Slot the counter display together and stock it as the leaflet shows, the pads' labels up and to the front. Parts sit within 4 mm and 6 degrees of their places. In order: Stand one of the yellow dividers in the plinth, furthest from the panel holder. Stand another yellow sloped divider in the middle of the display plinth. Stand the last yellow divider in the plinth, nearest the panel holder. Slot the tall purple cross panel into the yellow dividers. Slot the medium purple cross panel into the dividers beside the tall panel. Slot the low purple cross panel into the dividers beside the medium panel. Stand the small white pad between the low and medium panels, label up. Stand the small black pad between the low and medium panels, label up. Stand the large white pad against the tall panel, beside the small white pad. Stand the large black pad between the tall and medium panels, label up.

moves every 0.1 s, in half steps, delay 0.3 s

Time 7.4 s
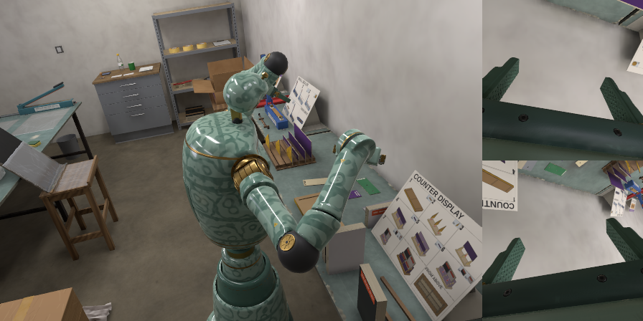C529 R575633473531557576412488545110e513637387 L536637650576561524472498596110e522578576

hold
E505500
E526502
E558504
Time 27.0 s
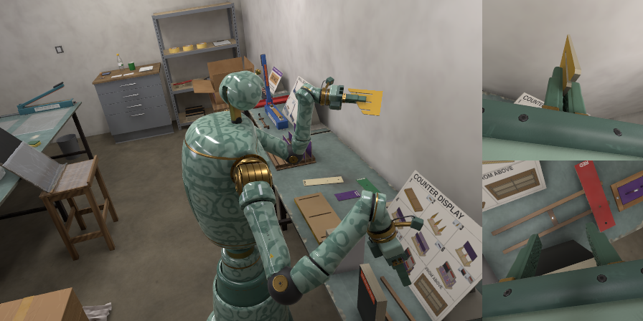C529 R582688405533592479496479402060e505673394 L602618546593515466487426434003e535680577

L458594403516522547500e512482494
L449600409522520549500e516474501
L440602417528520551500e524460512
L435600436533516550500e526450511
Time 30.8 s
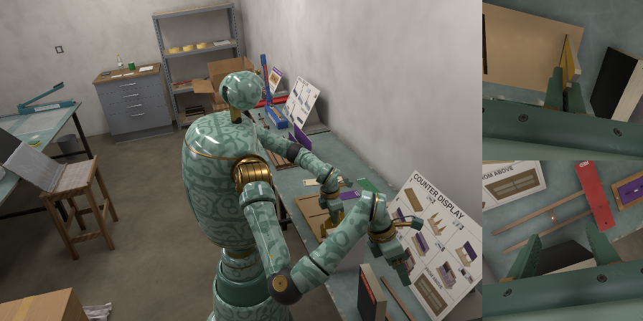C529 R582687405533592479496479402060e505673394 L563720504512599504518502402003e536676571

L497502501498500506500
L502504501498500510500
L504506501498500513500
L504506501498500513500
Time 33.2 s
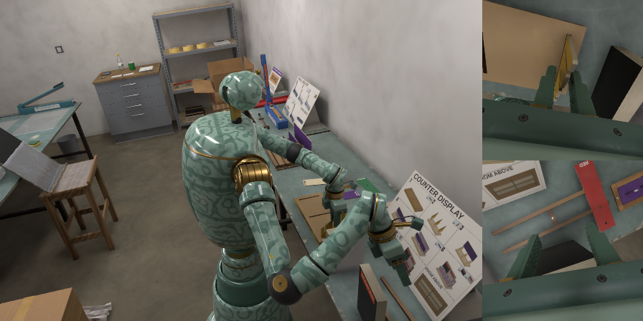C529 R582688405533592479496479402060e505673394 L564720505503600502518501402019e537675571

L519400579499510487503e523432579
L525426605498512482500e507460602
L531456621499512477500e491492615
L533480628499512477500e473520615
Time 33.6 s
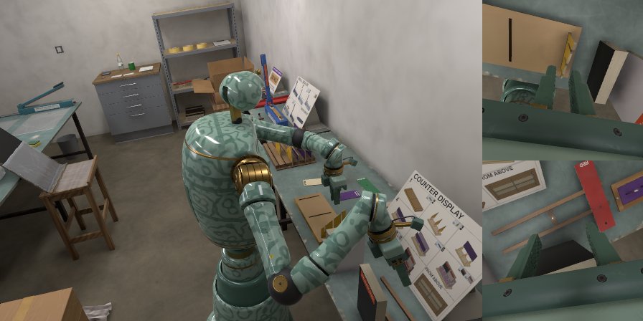C529 R582688404533592479496479402060e505673394 L566696509507600501517500401019e545659577

L533496632500514478500e457542614
L527504636503516478500e444542612
L519508637506518480500e435534611
L511508639510520485500e427530602
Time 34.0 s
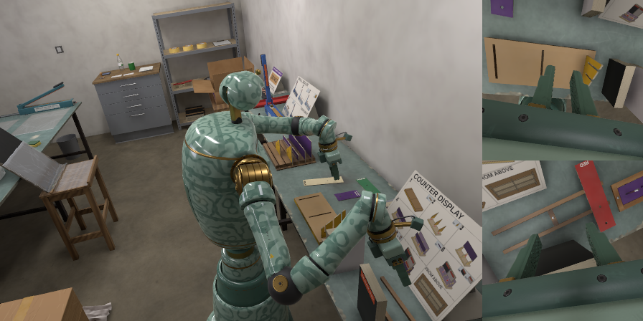C529 R582688405533592479496479402060e505673394 L571685532521598498508496400022e543656599

L505510637512522489500e420532591
L498512637515522493500e418530580
L491514640519524496500e414524574
L484514640523526499500e413514566
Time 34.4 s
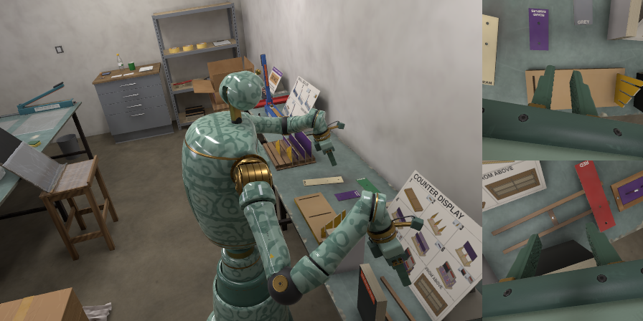C529 R582687405533592479496479402060e505673394 L575686560533594497494499400022e530664622

L476512637525526503500e413506559
L471514636527526504500e413502552
L471514636528528505500e412500546
L467516635524530507500e410496542
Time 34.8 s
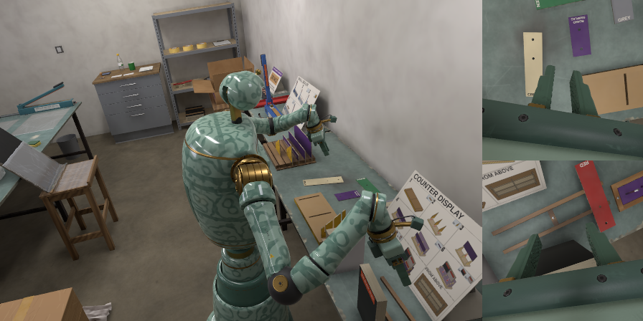C529 R582687405533592479496479402060e505673394 L573688592536593503474513404022e508670640

L462516632521530508500e409492537
L456516630519534511500e407486533
L448516627515536513500e409478527
L442516623511538515500e411472523
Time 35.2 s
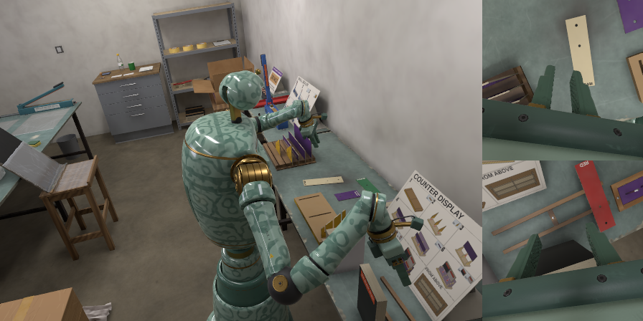C529 R582688405533592479496479402060e505673394 L566691620533594511454527415022e489669649

L438518618507540517500e421474516
L432518616504542519500e433480509
L426518610500544522500e447490502
L422520606497544525500e464496499
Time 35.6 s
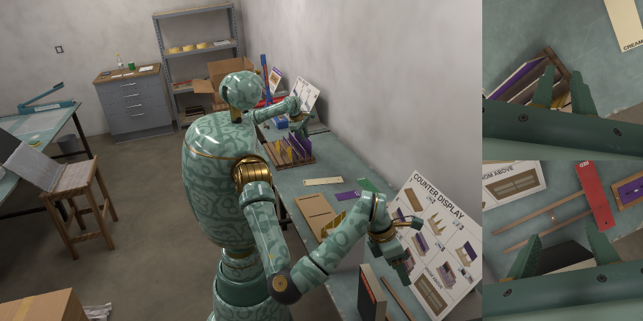C529 R582687405534592479496479402060e505673394 L557694642529595512435529430022e475666653

L419520607496544527500e478496500
L421520601496542527500e490494500
L425518594497540525500
L445520569499530519500
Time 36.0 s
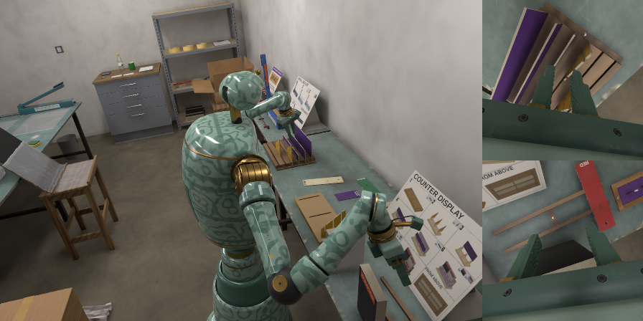C529 R582687405534592479496479402060e505673394 L540699668515599503411515458022e463663654

L467522540499518512500
L486518517
hold
hold
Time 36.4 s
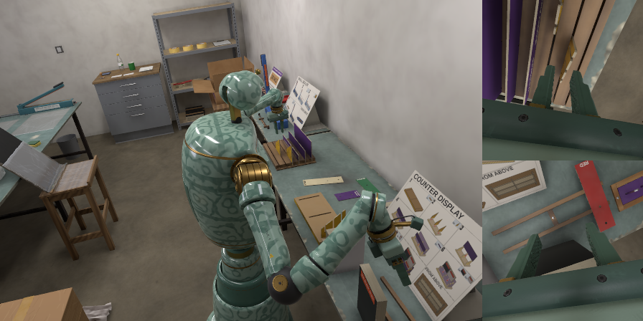C529 R582687405534592479496479402060e505673394 L527702685501600499402501480022e462662654

hold
hold
hold
hold
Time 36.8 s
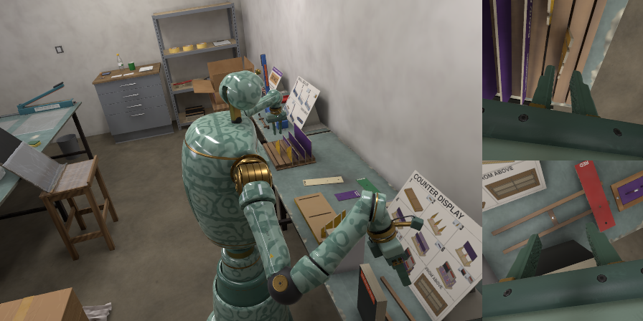C529 R582687405533592479496479402060e505673394 L526704687499600499402499483022e463663654

hold
L498514499
L497528501502498501500
L496552502
L498568503e508552479
L499572502e508556474
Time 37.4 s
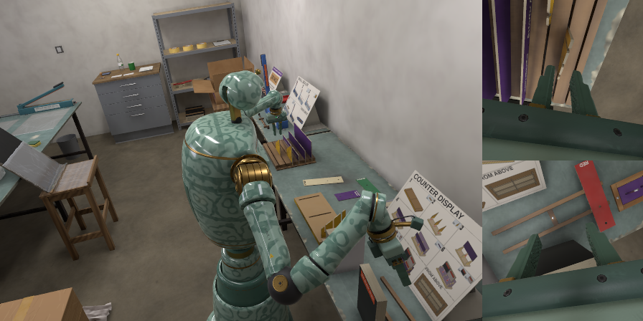C529 R582687405533592479496479402060e505673394 L525707687499600499402498482022e463665653

L499564502
L497546501
L498530499501498498491
L498514499
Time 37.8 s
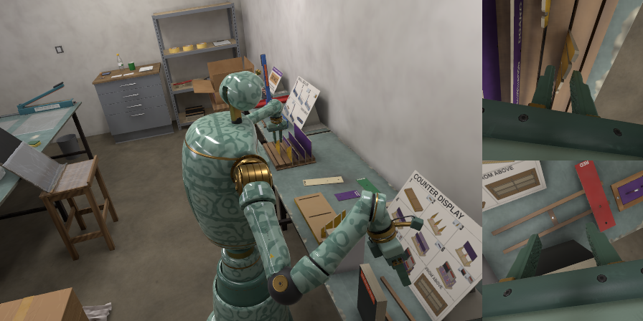C529 R582687405533592479496479402060e505673394 L525720687498600499402498482022e464673650

hold
L500498500
L500498500502500501487
hold
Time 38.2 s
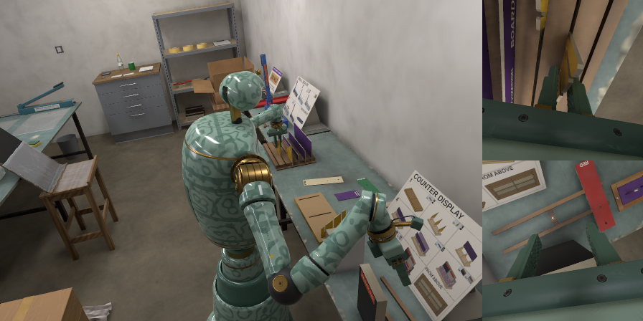C529 R582687405533592479496479402060e505673394 L525725687499600500402499481013e465677648

L500496500
L500484500
L500464500
L500432500
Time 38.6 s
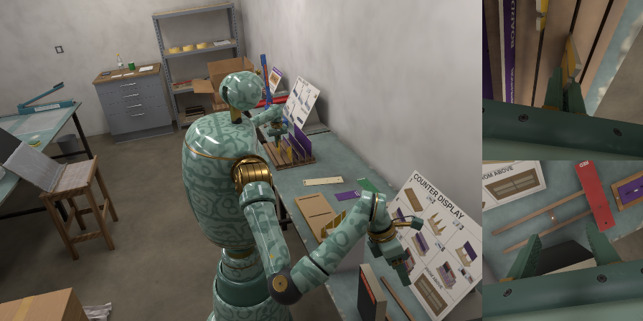C529 R582687405533592479496479402060e505673394 L525725687498600500402499481004e465677648

L500402500
L498380499e492422533
L501372496e493410531
L509370487499496497500e495406528
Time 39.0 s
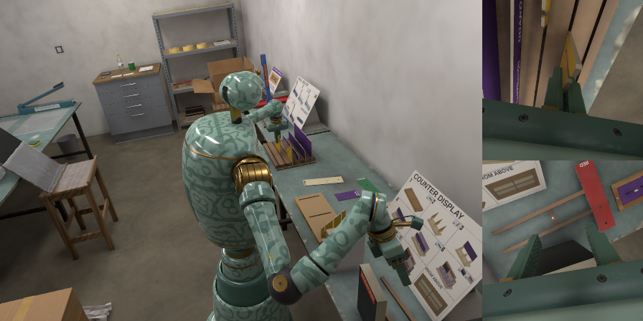C529 R582687405533592479496479402060e505673394 L525715687499600501402499481004e464672650

L523376474501490491500
L549414444505478482500
L571460418510466475500
L584496403512458469500
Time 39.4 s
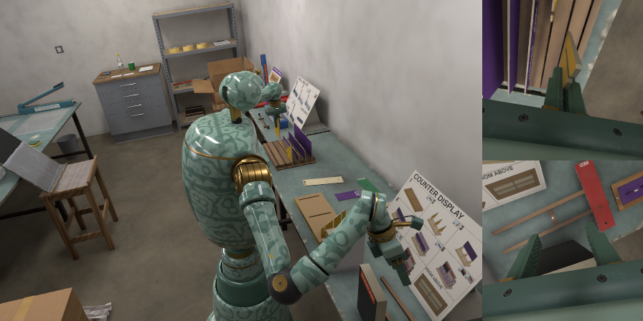C529 R582687405533592479496479402060e505673394 L526689686500600501402501479004e462655656

L585514398510458468500e512498501
L573518405507464473500e517482504
L557516418502470477500e526502501
L550518418498470479500e539540496
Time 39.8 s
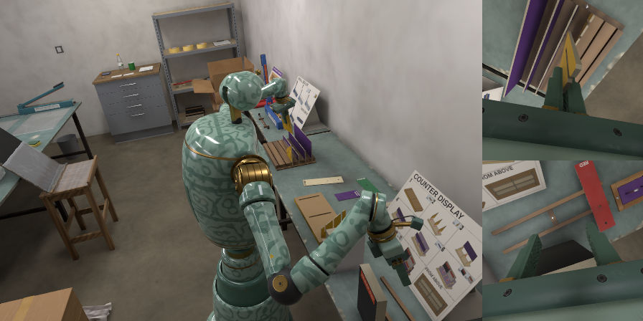C529 R582687405533592479496479402060e505673394 L541682669516598512412520457004e462648658

L551520402494466481500
L550522386490464483500
L543522374484464484500
L534522370479464488500
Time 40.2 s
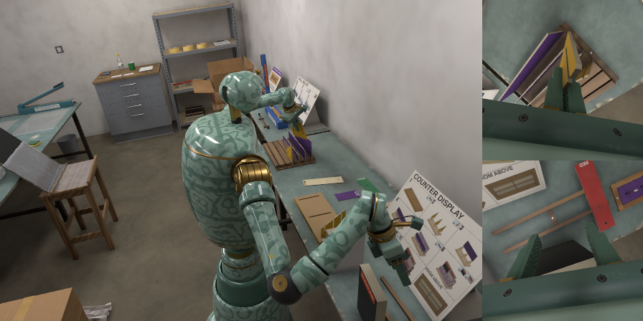C529 R582687405533592479496479402060e505673394 L553686651528594519429533438004e467649658

L529522367475464490500e577552466
L525522366472466491500e575550459
L520522366474468492500e574542456
L514522368476468496500e576534453
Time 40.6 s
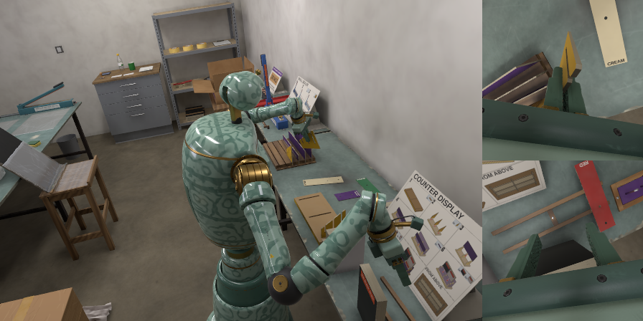C529 R582687405533592479496479402060e505673394 L562692622533593515454530416004e488664652

L506522365478466500500e583524448
L499520368481468504500e584516442
L491518369483468507500e588504437
L484520369485470511500e588494429
